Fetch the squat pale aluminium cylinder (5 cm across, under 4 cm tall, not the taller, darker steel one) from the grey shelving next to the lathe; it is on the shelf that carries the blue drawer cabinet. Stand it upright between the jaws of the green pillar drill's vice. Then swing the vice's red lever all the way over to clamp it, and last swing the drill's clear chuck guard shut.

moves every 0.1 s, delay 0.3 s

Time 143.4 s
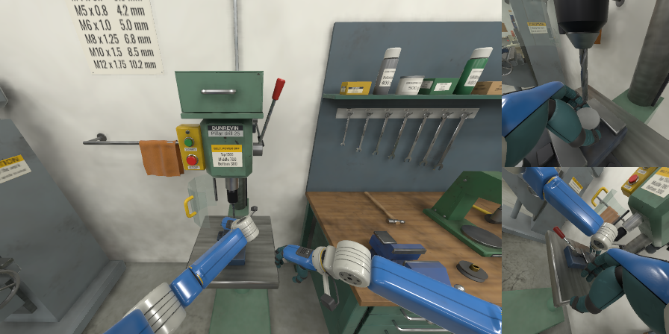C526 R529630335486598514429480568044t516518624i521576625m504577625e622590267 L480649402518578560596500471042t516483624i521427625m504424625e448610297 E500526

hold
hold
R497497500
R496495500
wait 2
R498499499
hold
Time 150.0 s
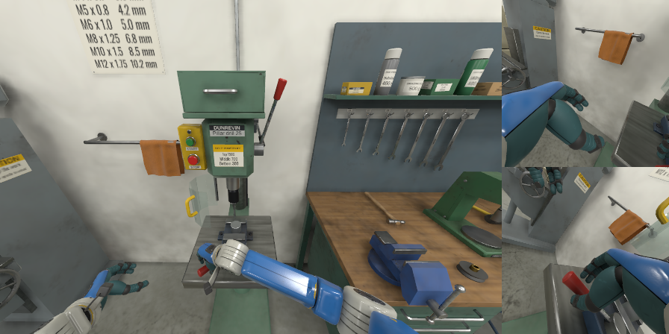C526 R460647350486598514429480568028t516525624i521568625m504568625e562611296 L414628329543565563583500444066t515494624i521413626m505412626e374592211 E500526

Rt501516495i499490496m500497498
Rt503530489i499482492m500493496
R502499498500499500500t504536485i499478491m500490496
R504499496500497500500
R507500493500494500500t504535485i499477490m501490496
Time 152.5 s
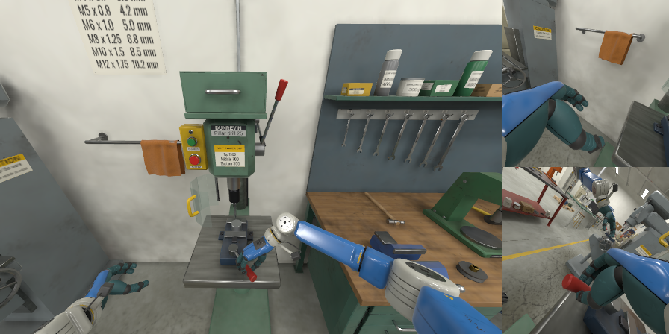C526 R501647348480598494407479471017t510532623i520562625m505566626e587594303 L414628329543564563583500444066t515494624i521413626m505412626e375592213 E500526

R518504514501496498500t506523491m499486495
R517505513501498498500t505523490i498478492
R516505512t505523490m499483494
Rt505519492
Rt505515493
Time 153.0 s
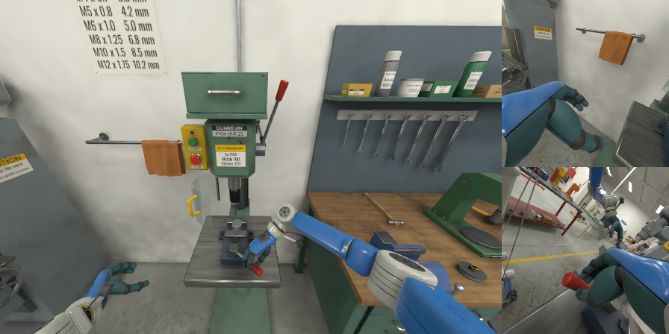C526 R505647353480598490413478456017t513537622i522566626m506570627e582592308 L415628330543564563583500444066t515494624i521413626m505412626e376592214 E500526

Rt505513494
Rt505512495i497475491
R513506510
R513506511501501498500
R514506512
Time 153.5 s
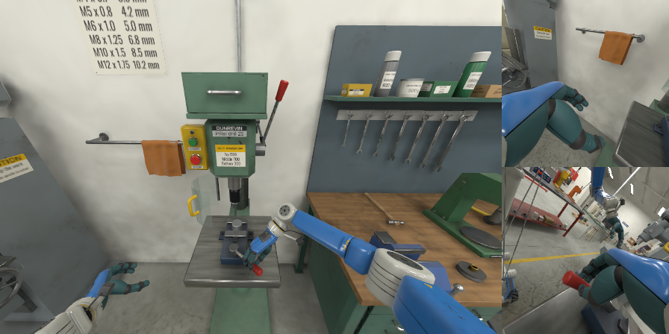C526 R505647353481598490413478455013t513543620i523568627m506572628e581592308 L415628330543564563583500444066t515494624i521413626m505412626e376592214 E500526

R515506513501500498500
R515506514
R515506514501501499500t504511495m499480493
R515506514
R515506514501502498500
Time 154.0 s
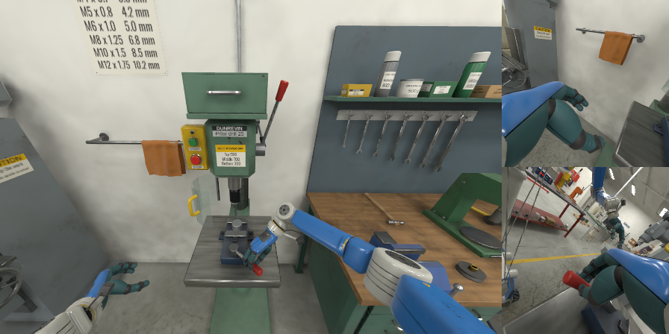C526 R506647354481598490415478453013t514544619i522570627m506573628e580592309 L415628330543564564583500444066t515494624i521413626m505412626e376592214 E500526

hold
Rt504511495i498472490
hold
Rt502507497i498481495m499486496
Rt500502499i499496499m500496499
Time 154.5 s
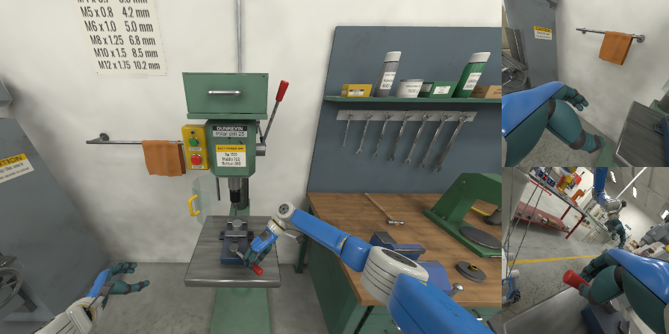C526 R506647354481598489415478452012t514545619i523570627m506573628e579591310 L415628330543564564583500444066t515494624i521413626m505412626e377592214 E500526

Rt500498500i499501500m500501500
Rt500494501i499501499m500501499
Rt499488503i499500499m499500499
Rt500482504i498496498m498496497
R505503505t501482504i497491497m497491496
R503499502t501485504i496487498m497487496
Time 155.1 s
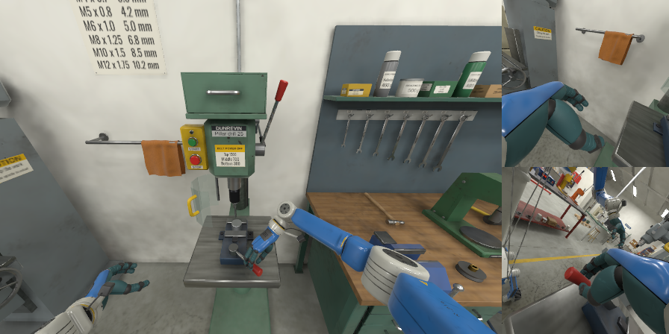C526 R507647355481598489415479452026t514543619i524583627m508585629e578591309 L414627330543564563583500444066t515494624i521413626m505412626e375592213 E500526

R502493499t501491502i497485498m497485496e509494500
R500485495501502499500t500495501i498485498m497485496
R497480490502503499500t501501500i500497500m499498499
R491475486505504500500t501507499i500501500m500503501
R485472486508506500500t501508499i501503501m501505502
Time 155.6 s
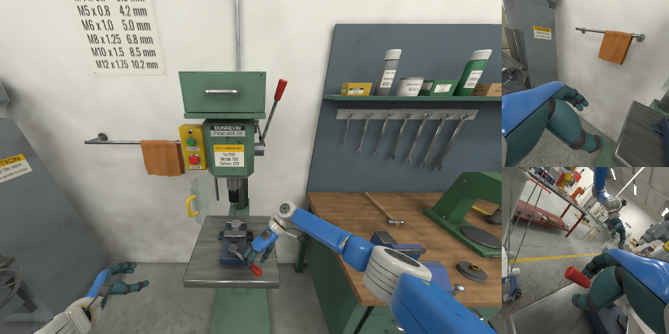C526 R506645354482598490414480453041t515522624i520577625m504578624e581589307 L414628329543564563583500444066t515494624i521413626m505412626e375592212 E500526

R479473489511508499500t500498501i501502501
R476475494514509498500t500495501i501498501m500497501
R475478498515510498500m500496501
R474478499515511499500
R474479498515511499500t500499500m500498500e499481507
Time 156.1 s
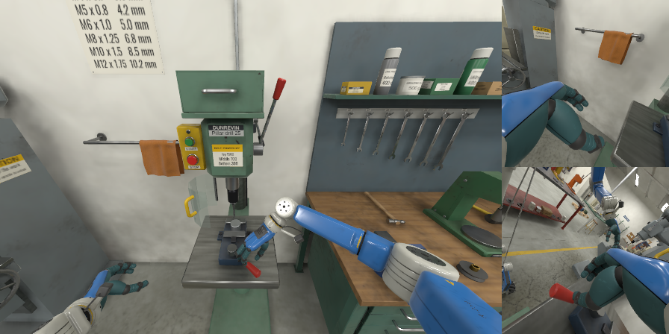C526 R498634349484599505409487460036t515525624i521575625m504578625e588585306 L413627329543565563583500444066t515494624i521413626m505412626e374591211 E500526

R475478498516511498500m500497500e495480509
R475478497516511498500m500498500
R474479497515510499500
R474479498515510499500
R474479499516511498500
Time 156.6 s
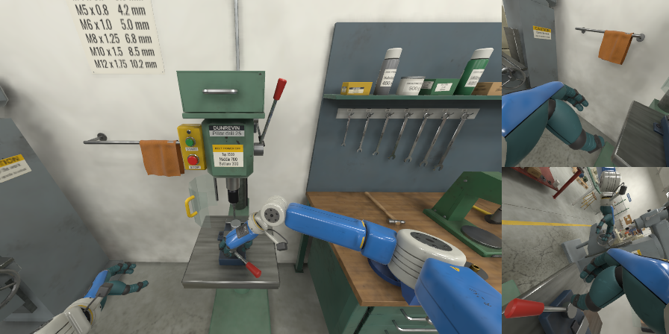C526 R485623350492594534403500476037t515521625i521572626m504573625e587576309 L413628329543565563583500444066t515494624i521413626m505412626e374592211 E500526

R474478499516511498500
R474479498516511499500
R474479499516511499500
R474479499516511499500
R474478499516511498500
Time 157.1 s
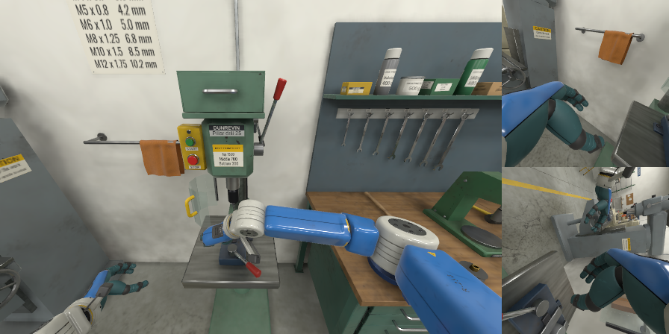C526 R472612350503581559400507496036t515521625i521572626m504573625e574574314 L413628329543565563583500444066t515494624i521413626m505412626e374592211 E500526

R474479499516511498500
R474480499516511498500
R474480499516511499500
R475480499516511498500
R475480500516511498500
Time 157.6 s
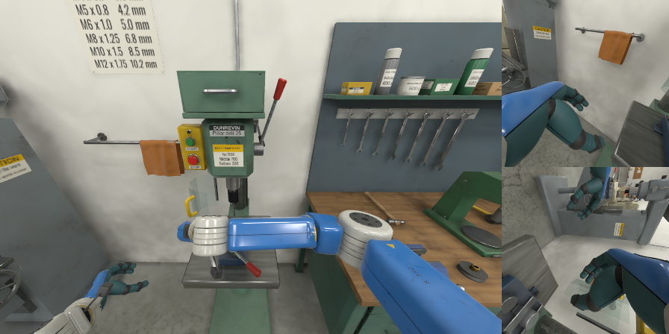C526 R458601351519561577402507518036t515521625i521572626m504573625e553572317 L414628329543565563583500444066t515494624i521413626m505412626e374592211 E500526

R476482501515510498500
R480484503513508499500
R488489507510506499500
R496494512507505499500
R504500517504503500500
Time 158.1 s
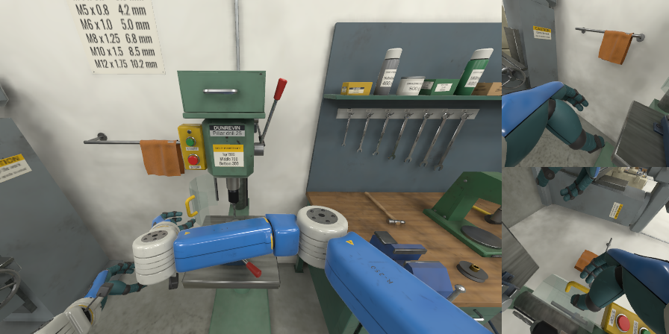C526 R446591352536538585407503538036t515521625i521572626m504573625e532567314 L414628329543565563583500444066t515494624i521413626m505412626e375592211 E500526

R510503520502501500500
R512505519e508499503
R510505516
R507503510
R505501506
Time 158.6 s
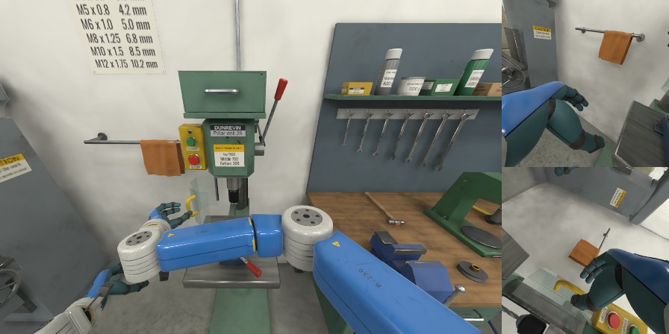C526 R446590360542530586410500544036t515521625i521572626m504573625e531567314 L414628329543565563583500444066t515494624i521413626m505412626e375592211 E500526

hold
hold
hold
Rt500508500i500491500m500492500
Rt500512500i500487500m500488500
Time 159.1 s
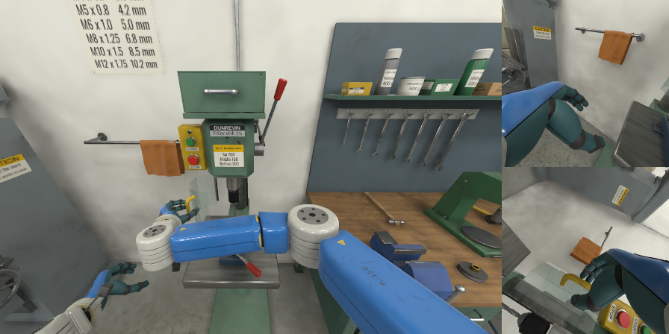C526 R448592365541530586410500543036t515521625i521572626m504573625e532567314 L414628329543565563583500444066t515494624i521413626m505412626e375592211 E500526

Rt500512500i500487500m500488500
Rt500507500i500493500m500494500
Rt500504500i500496500m500495500
Rt500501499i500497499m500499499
Rt500508498i499493498m500496499
Rt500502499i500498499m500499499
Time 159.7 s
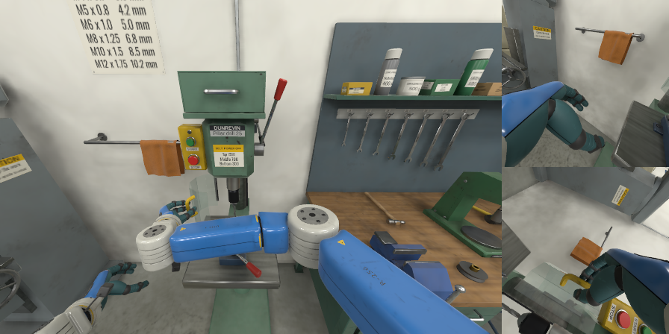C526 R448592365541530586410500543012t515533625i521559626m504560626e532567314 L414628329543565563583500444066t515494624i521413626m505412626e375592211 E500526

R502499498t500506499i499496499m500497500
R507498497501497500500t501507498i500495498m500497499
R513498495501494500500t500503499i500497499m500499500
R522498494500491500500t500501500
R531498493500488501500t500499501i500498500
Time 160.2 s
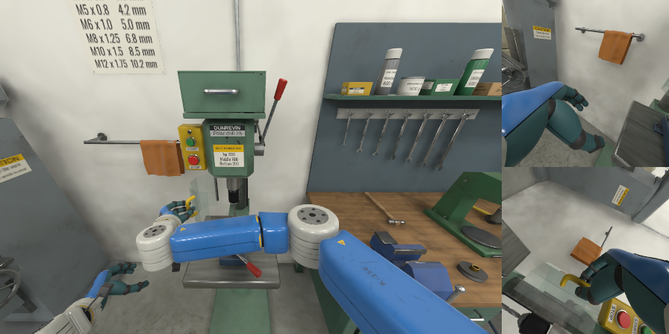C526 R448592364540530587409500542002t516539623i521555625m504556625e534567314 L414628329543565563583500444066t515494624i521413626m505412626e375592211 E500526

R539498494500484501500
R544499495500482500500e568493502
R545499499500481500500t500497501i500502501m500501501e570490496
R544498503500481500500i500503500e569489490
R543499507500481500500e564487485
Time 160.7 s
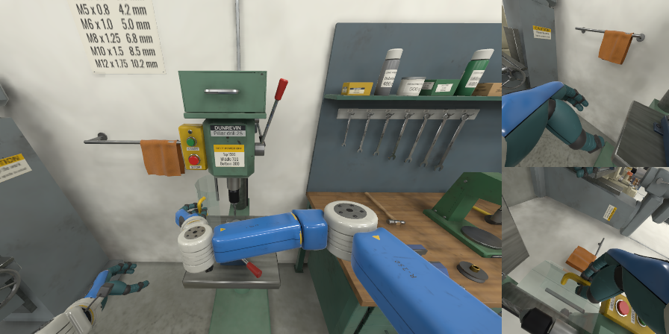C526 R463593362518530594402500519002t516539624i521555625m504556625e561566317 L414628329543564563583500444066t515494624i521413626m505412626e375592211 E500526

R542499511500481500500
R540499516500481500500i499499499
R539498519500481500500i499498499
R537498523501481500500i499497499
R534498527501481500500
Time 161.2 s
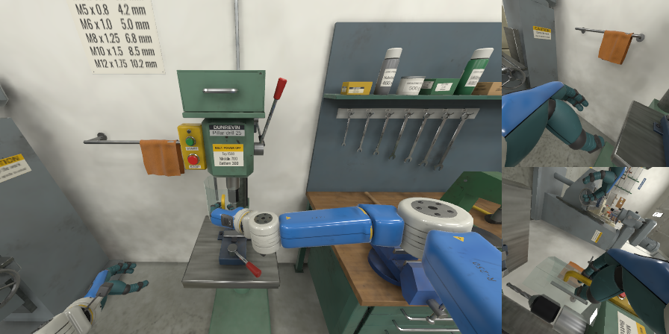C526 R482592367486530594401500485007t515536625i521560626m504557625e593559309 L414627329543565563583500444066t515494624i521413626m505412626e374591211 E500526

R530498527500482500500i500496500
R526498526500484500500i500496500
R521498524500486500500i500496499
R517499522500488500500i500495499
R514499520500489500500
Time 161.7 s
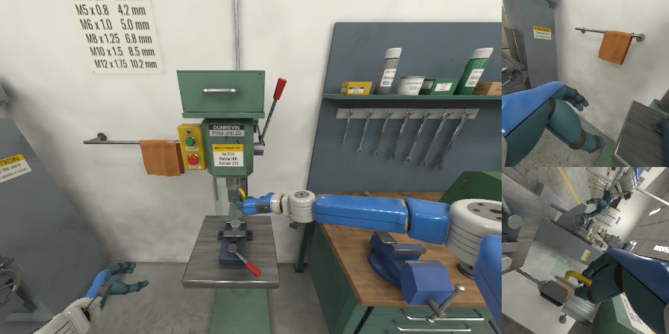C526 R496592379456529585411500454007t515536625i521559626m504557625e603555303 L413627329543565563583500444066t515494624i521413626m505412626e374591211 E500526

R512498518500490500500i500496499
R510498516500492500500
R508498513500493500500
R507498509500495500500
R506498506500497500500i500496498
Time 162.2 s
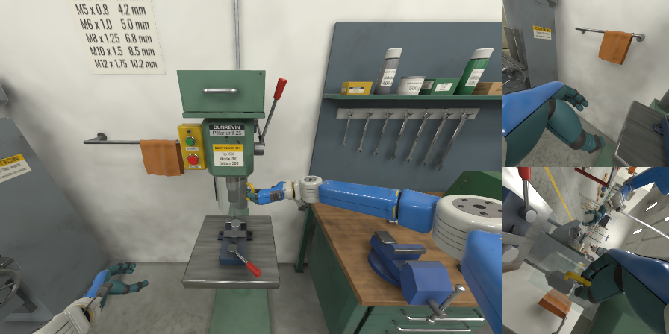C526 R502592390441529575421500438006t515536625i521557626m504557625e598555307 L413628329543565563583500444066t515494624i521413626m505412626e374591211 E500526

Ri500494498
hold
Ri500492498
Ri500491497
Rt500498500i500493497m500502500
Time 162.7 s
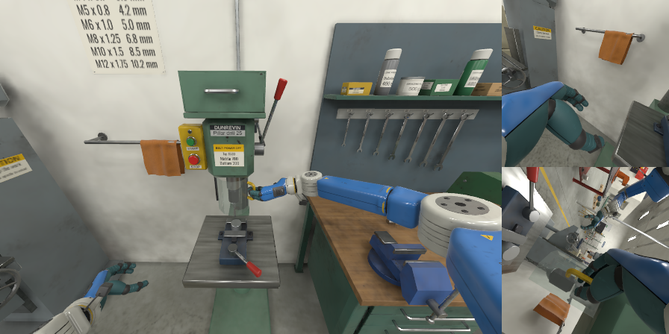C526 R503592392437530571425500434008t515536625i522561626m504557625e595556309 L414627329543564563583500444066t515494624i521413626m505412626e375591212 E500526

Rt500486500i500506498m500514500
Ri500509498m500514500
Ri500510498
Ri499508499
hold
Ri499502501
R501497495i500500502
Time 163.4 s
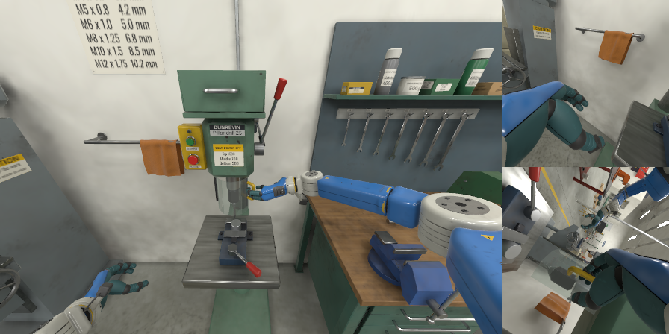C526 R504592393437530572425500434032t515523625i522569623m504571625e594556308 L414627329543565563583500444066t515494624i521413626m505412626e374591211 E500526

R503497493i500499502
R507496488
R511494482
R515492476
R517491471t500498500i500501500m500502500
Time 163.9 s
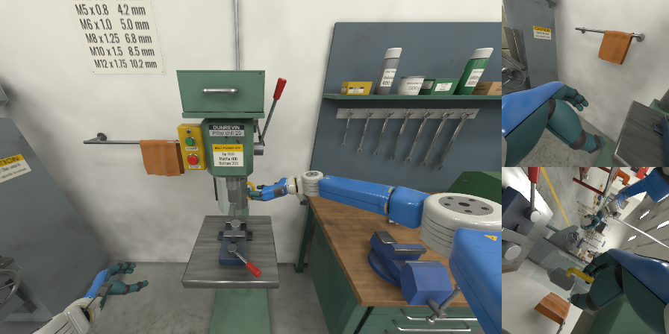C526 R504592391437530572425500434035t515522625i521572625m504571626e597555307 L413627329543565563583500444066t515494624i521413626m505412626e374591211 E500526

R519493467t500487500i500513500m500513500
R520497464
R521503461
R523506459
R524509457
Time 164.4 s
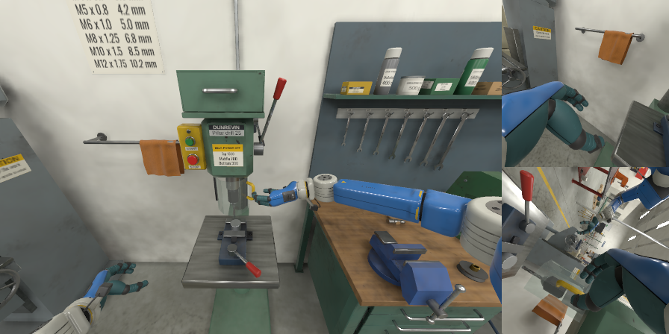C526 R512589378437530572424500435046t515516625i521578626m504578626e610551297 L413627329543565563583500444066t515494624i521413626m505412626e374591211 E500526

R524510457
R522510459
R520507464
R515505473
R510504481
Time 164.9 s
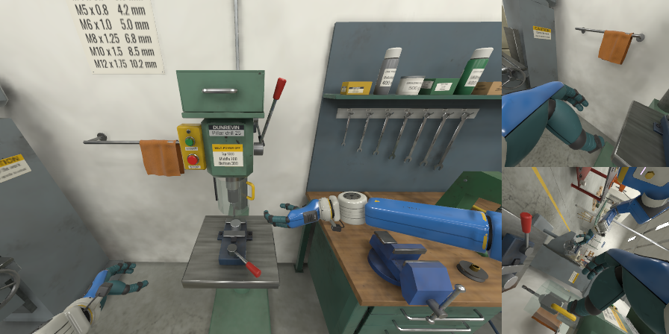C526 R523593357437530572424500435060t515509625i521584625m504584626e624551280 L413627329543565563583500444066t515494624i521413626m505412626e374591211 E500526

R504502490
R502500496
hold
hold
hold
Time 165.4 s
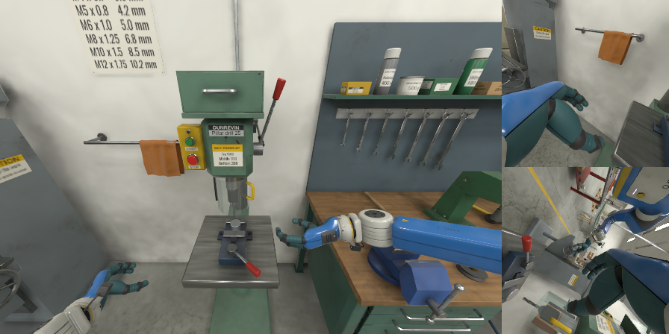C526 R529596347437530572425500434060t515509625i521584625m504584626e628550272 L413627329543565563583500444066t515494624i521413626m505412626e373591212 E500526

hold
hold
R499499499
hold
hold
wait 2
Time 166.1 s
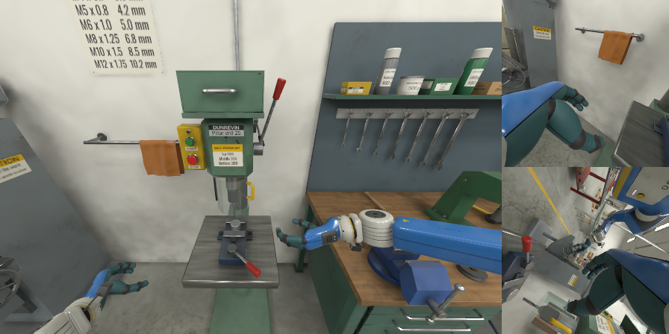C526 R529596347437530572425500434060t515509625i521584625m504584626e628550272 L413627329543565563583500444066t515494624i521413626m505412626e374591211 E500526

hold
hold
hold
hold
hold
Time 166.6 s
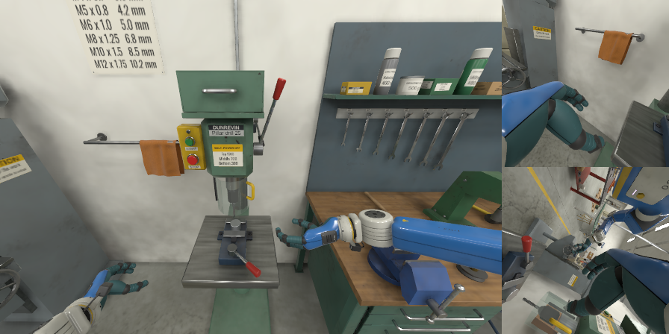C526 R529596347437530572425500434060t515509625i521584625m504584626e628550272 L413627329543565563583500444066t515494624i521413626m505412626e374591211 E500526

hold
hold
hold
hold
hold
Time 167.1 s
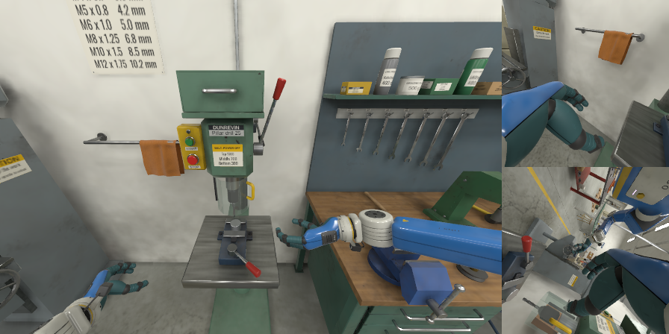C526 R529596347437530572425500434060t515509625i521584625m504584626e628550272 L413627329543565563583500444066t515494624i521413626m505412626e374591211 E500526

done
